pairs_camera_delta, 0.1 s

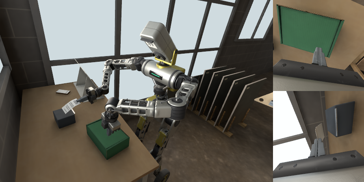R -400 70 1008, -76 39 -51, 2 81 58, 0. L -151 232 804, -19 79 58, 63 55 -54, 0. Base. Camera 736, 8 -87 -48

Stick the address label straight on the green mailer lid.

R: position x=+56 y=+10 z=-27 rotation rx=-0.6 ry=-4.1 rz=+1.4 grip=-1 | L: position x=+0 y=+0 z=+0 grip=+1 | base forward=+0 left=+0 turn_left=+0.0
